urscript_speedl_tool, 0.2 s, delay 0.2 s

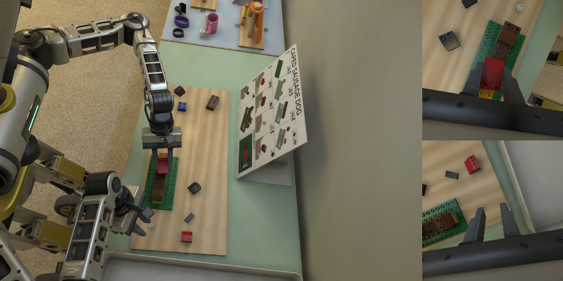R -90 833 288, 36 93 -9, -24 0 -97, 26. L -56 851 487, 5 90 -43, -99 0 -12, 31. Base. Camera 947, 9 82 57, 99 -11 0

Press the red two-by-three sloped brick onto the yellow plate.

speedl(in_tool([0.000, 0.000, 0.000, 0.00, 0.00, 0.00]), a=5) # right
rq_move(195) # right
speedl(in_tool([-0.013, 0.004, 0.042, -0.09, -0.01, 0.16]), a=5) # left
rq_move(207) # left
set_base([0.000, 0.000, 0.00])
